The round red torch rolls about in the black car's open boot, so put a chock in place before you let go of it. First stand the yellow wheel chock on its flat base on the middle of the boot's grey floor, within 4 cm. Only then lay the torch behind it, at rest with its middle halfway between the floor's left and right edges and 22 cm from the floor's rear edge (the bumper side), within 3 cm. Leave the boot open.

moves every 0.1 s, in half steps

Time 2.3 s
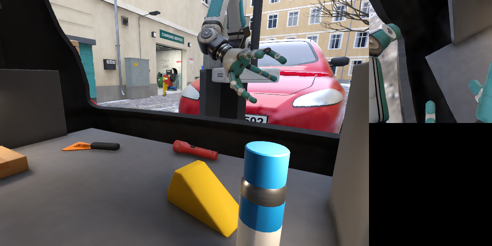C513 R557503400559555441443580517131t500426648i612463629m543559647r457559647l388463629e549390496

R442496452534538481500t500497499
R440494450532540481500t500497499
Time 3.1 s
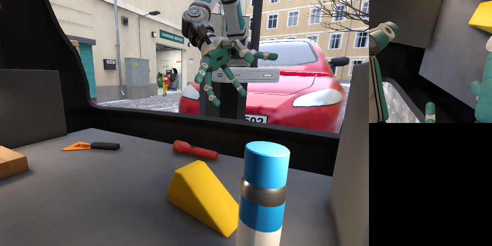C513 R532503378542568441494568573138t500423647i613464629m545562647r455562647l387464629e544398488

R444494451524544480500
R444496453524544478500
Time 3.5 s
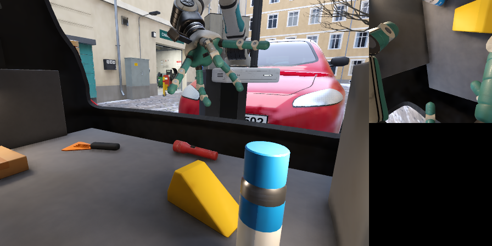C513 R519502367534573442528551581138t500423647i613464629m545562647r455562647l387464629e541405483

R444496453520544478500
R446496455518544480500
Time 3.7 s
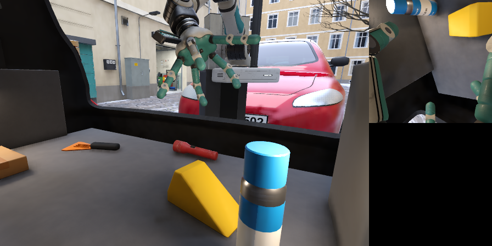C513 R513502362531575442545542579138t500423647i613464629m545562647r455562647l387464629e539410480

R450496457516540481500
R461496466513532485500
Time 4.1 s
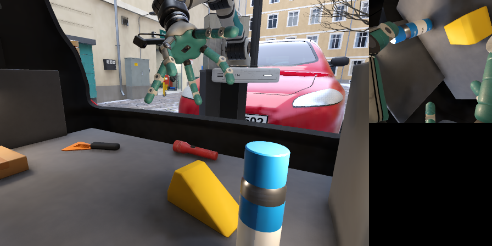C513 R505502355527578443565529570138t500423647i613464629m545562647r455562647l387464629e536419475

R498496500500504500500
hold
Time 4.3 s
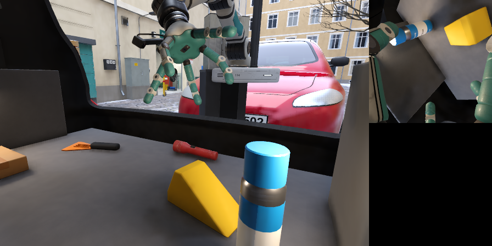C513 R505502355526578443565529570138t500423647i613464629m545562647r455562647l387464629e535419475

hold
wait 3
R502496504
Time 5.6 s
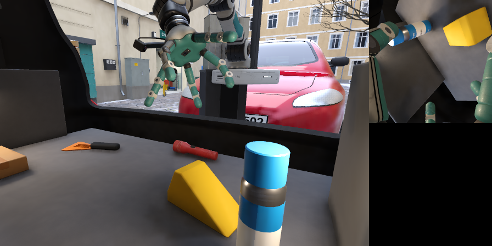C513 R506505355526578443565530570138t500423647i613464629m545562647r455562647l387464629e536422475

R500548502e498548498
R500550502e498548498
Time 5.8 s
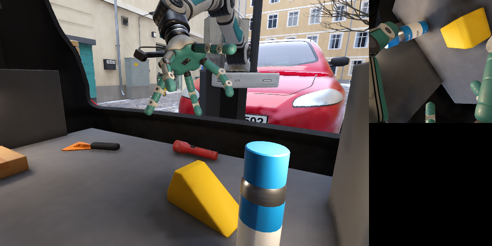C513 R506509355526578443565530570138t500423647i613464629m545562647r455562647l387464629e536427475

R502544502e498544498
R502538502e500542500
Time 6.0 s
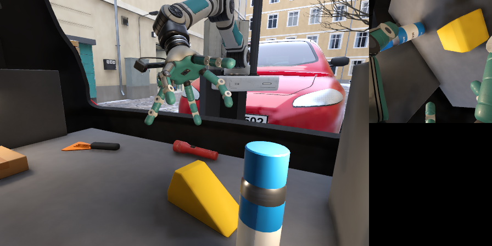C513 R505516355526578443565530570138t500423647i613464629m545562647r455562647l387464629e535432474

R502538502e500544500
R500538502e500546500
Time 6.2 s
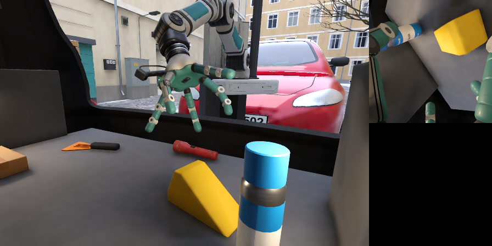C513 R505521355526578443565530570138t500423647i613464629m545562647r455562647l387464629e535436474

R500540502e500546500
R502540502e500546500
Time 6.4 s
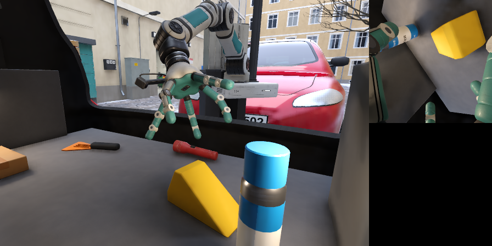C513 R505525355526578443565530570138t500423647i613464629m545562647r455562647l387464629e535441475

R502538502e500544500
R502528502e500540502
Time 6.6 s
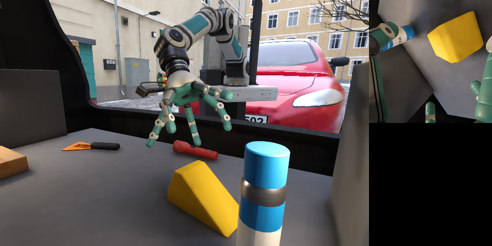C513 R505530355526578443565530570138t500423647i613464629m545562647r455562647l387464629e536446475

R502514502
hold
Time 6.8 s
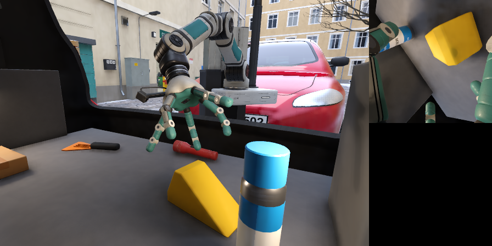C513 R506532355526578443565530570138t500423647i613464629m545562647r455562647l387464629e536449475

hold
hold
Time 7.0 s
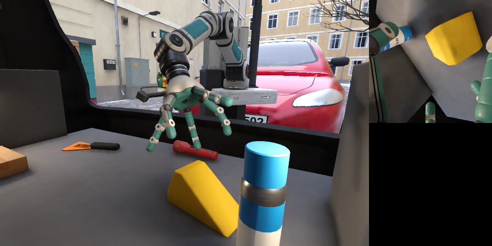C513 R506532355526578443565530570138t500423647i613464629m545562647r455562647l387464629e536449475

hold
R500500502t500502500
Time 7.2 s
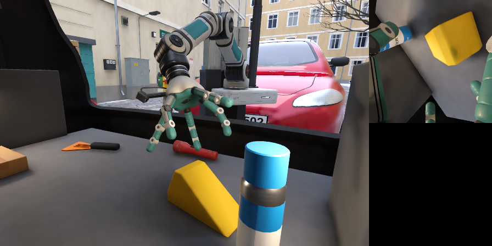C513 R506532355526578443565530570138t500423647i613464629m545562647r455562647l387464629e536449475

R498514502500502500500t500506500m498498500r502498500
R498534504t500507500m497497500r503497500
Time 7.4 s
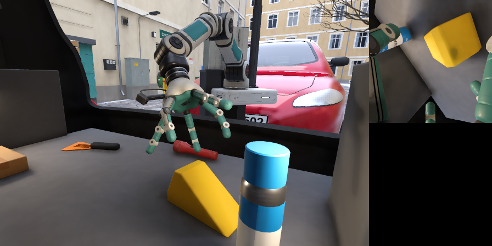C513 R505534355526578443565530570134t500427647i613464629m545561647r455561647l387464629e535449475

R498556500500502498500t500504500
R500568496m498497500r502497500
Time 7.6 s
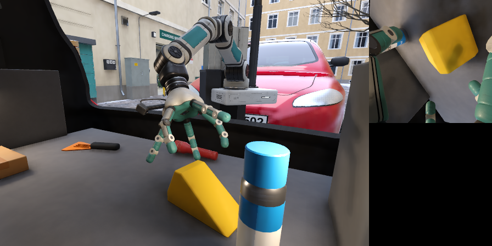C513 R505539355526578443566529569129t500429647i613464629m543560647r457560647l387464629e535452473

R503574488500502500500m498496500r502496500
R507568485t500501500m498496500r502496500
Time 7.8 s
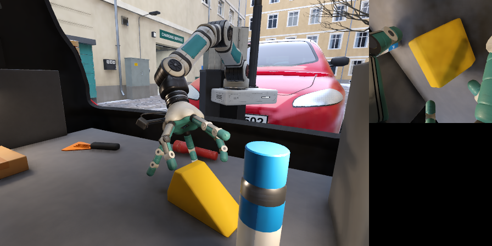C513 R505549353526578443567529569126t500429647i613464629m542557647r458557647l387464629e534457471

R507552485t500502500m498496500r503496500
R507534489t500503500m497497500r503497500
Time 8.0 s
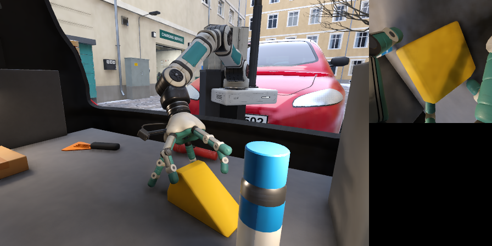C513 R506554351526578443567529569121t500431647i613464629m541555647r460555647l387464629e534462469

R505516492t500503500m497497500r503496500
Rt500503500m497497500r503496500
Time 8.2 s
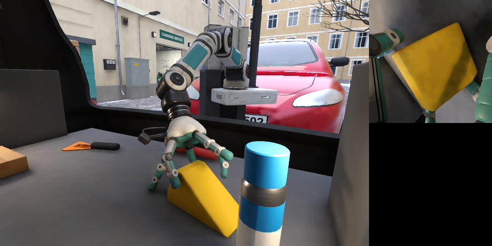C513 R506556350525578443567529569117t500432647i613464629m539553647r462553647l387464629e534464468

Rt500503500m497496500r503496500
Rt500503500m497496500r503496500
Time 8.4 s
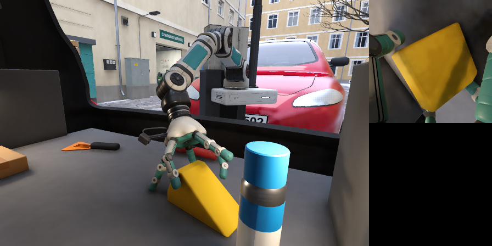C513 R506556350525578443567529569112t500434647i613464629m537551647r463551647l387464629e534464468

Rt500503500m497496500r503496500
Rt500503500m497496500r503496500
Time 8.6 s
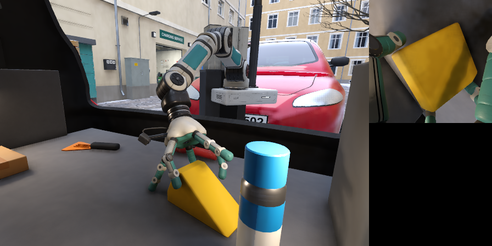C513 R506556350525578443567529569107t500436647i613464629m535549647r465548647l387464629e534464468

Rt500504500m497496500r503496500
Rm497496500r503496500
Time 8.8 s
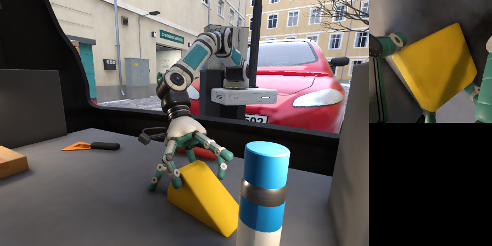C513 R506556350525578442567529569102t500438647i613464629m534547647r467546647l387464629e534464468

Rt500498500m497496500r503496500
Rm497496500r503496500
Rt500498500m497496500r503496500
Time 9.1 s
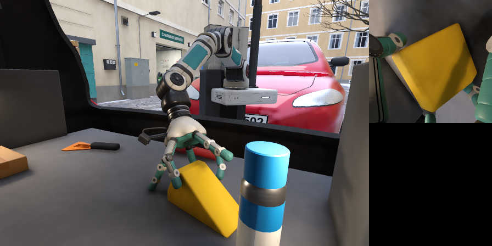C513 R506556350525578443567529569098t500436647i613464629m532544647r469543647l387464629e534464468

Rm497496500r503496500
Rm500499500r503496500
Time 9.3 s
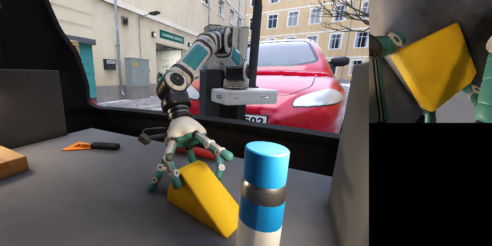C513 R506556351525578443567529569096t500435647i613464629m531543647r471541647l387464629e534464468

Rm501500500r503496500
Rr503496500
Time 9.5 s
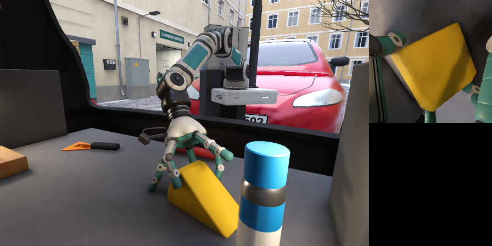C513 R506556350525578443567529569094t500435647i613464629m531543647r472538647l387464629e534464468

Rr503496500
Rr503496500
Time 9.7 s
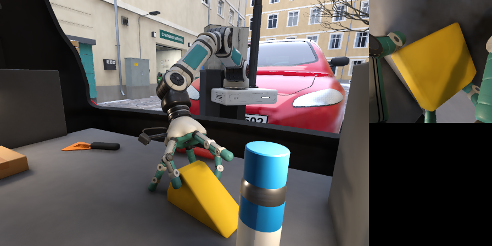C513 R506556350525578443567529569093t500435647i613464629m532543647r474536647l387464629e534464468

Rr503496500
Rr503496500
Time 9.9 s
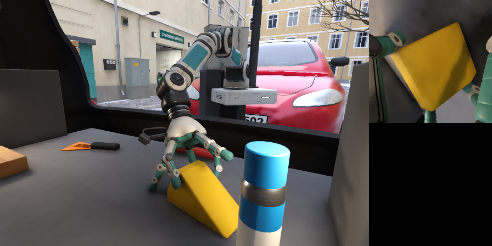C513 R506556350525578443567529569091t500435647i613464629m532543647r476534647l387464629e534464468

Rr503495500
Rr503495500
Rt500505500m498497499r502497499
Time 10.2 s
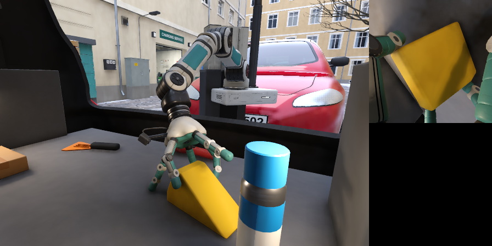C513 R506556350525578443567529569090t500435647i613464629m532543647r477532647l387464629e534464468

Rt500512499i497501503m494493498r505494497l503501502
Rt500519499i494502505m491489498r507490496l506502505
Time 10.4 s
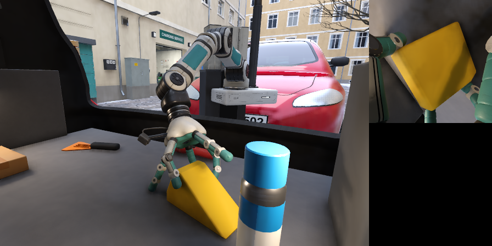C513 R506556350525578443567529569085t500438646i612464630m529541646r477531647l389464631e534464468

Rt500518499i492502507m492489498r508489495l506502505
Rt500518499m492487498r510486495l506502505
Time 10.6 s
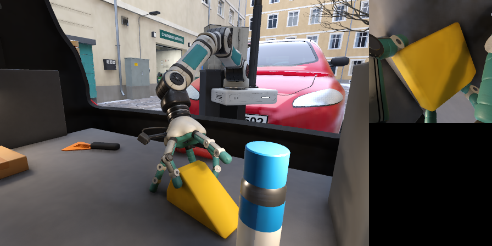C513 R506556350525578443567529569083t500440646i608465634m528541646r478532647l393466634e534464468

R502496504498502500500i494502505r510485494l506502505
R497480508496504498500i493502505m493487497r509485494l506502505
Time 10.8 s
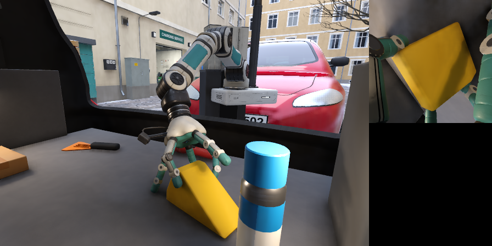C513 R506555350525578442567529568082t500440646i605466636m528541647r478532647l396467637e534464468

R489462513494510495500i494502504l506502504
R474448520487520491500i495502503r507484494l507502504
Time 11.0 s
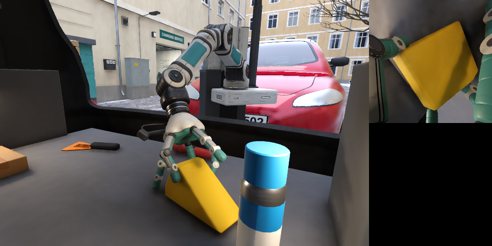C513 R505552352524576439571529564081t500442646i600467639m529541647r480533647l400468640e534461470

R463448527481530490500t500514498i495502503r505482494l506501504
R457460534481538492500i494502504l507502504
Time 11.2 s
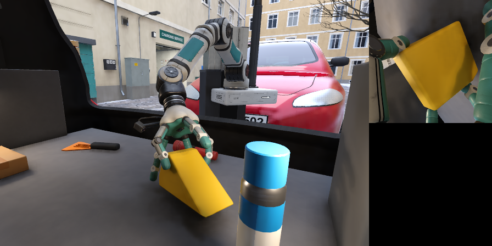C513 R500547355519570432579530553081t500442646i598468641m529541647r480533647l403469642e533454473

R454470536482542494500i494502504
R452480536484542498500l502501501
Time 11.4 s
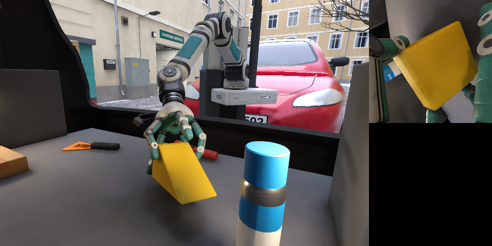C513 R495545358509566425587531538081t500442646i594469643m529540647r480533647l407470644e533448477

R452486536488542503500i498501501m492487497r505482494l502501501
R452488536493544505500
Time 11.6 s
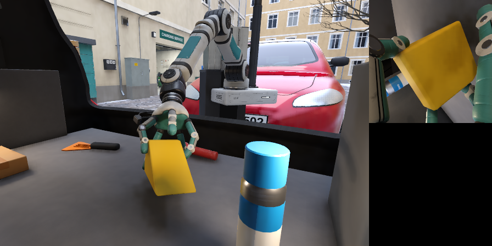C513 R489544361496563423592533523081t500442646i593470644m529540647r480533647l408470644e534444479

R452488536499544506500
R450492537504544504500i499500500r504481494l502500501
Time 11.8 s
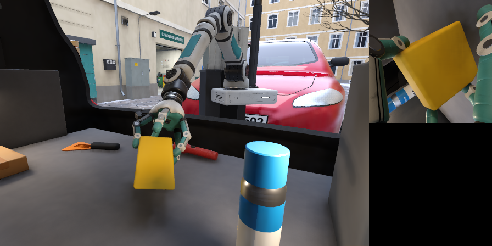C513 R483544365482564425593535508081t500442646i593470644m529541647r480533647l408470644e535441480

R450494535508544503500
R448494537510544499500
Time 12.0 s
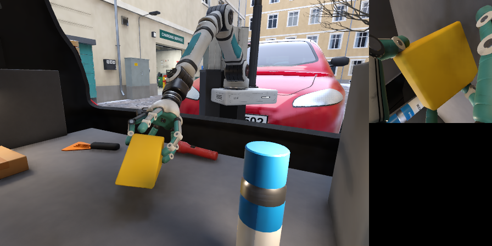C513 R477545369470566431593535494081t500442646i592470644m528541647r480533647l409470645e536440481

R446492535510544499500i498501501r504481493
R445494533510544497500
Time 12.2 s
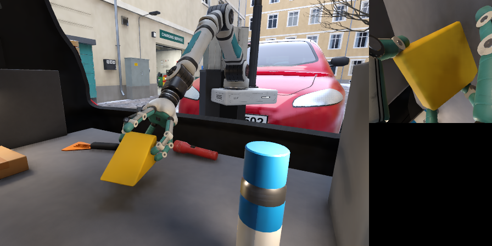C513 R471545373461569440592535480081t500442646i591470644m528541647r480532647l410470645e537439481

R447498531511542495500
R447502531509540493500
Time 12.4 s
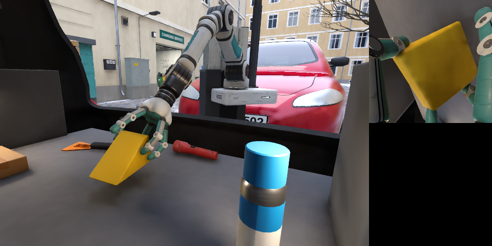C513 R465546377454573449589533468081t500442646i590471645m528541647r479532647l410470645e536440480

R449506529507538491500
R464512525505528490500
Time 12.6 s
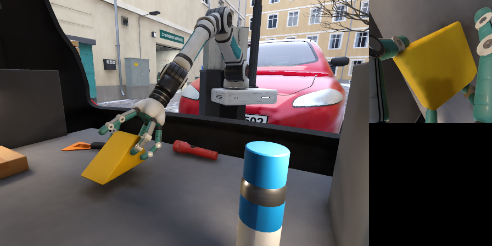C513 R459548380451576458585531457081t500442646i590471645m528541647r479532647l410470645e535443479

R478516516505516492500
R489508507502508496500
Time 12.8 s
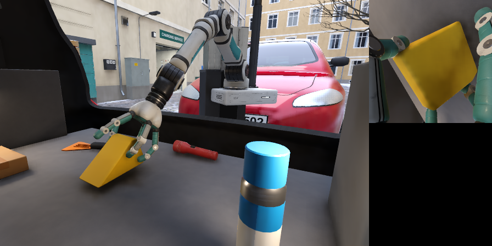C513 R458550381451578462584529454081t500442646i590471645m528541647r479532647l410470645e534445479

Ri499500500m494487497r504480493
R502492502498500502500
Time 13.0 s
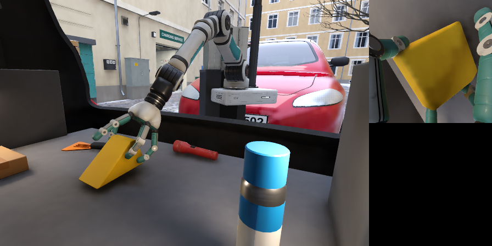C513 R457550381451579462583529453081t500442646i589471645m528541647r479532647l410470645e533446478

hold
hold
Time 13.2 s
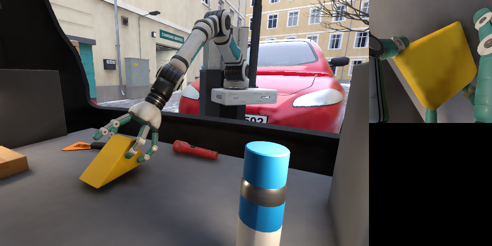C513 R457550381451578461583529453081t500442646i589471645m528540647r479532647l410470645e533445478

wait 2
R500492500
R500490500
